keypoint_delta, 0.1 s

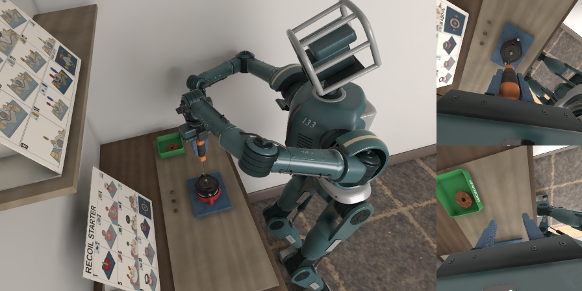R -157 867 1120, -1 100 0, 97 1 25, 55. L -136 749 820, -3 100 2, 88 1 48, 29. Base. Camera 1030, -6 67 74, 100 10 0

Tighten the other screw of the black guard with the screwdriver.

R500500500 L497500518467500490530500502
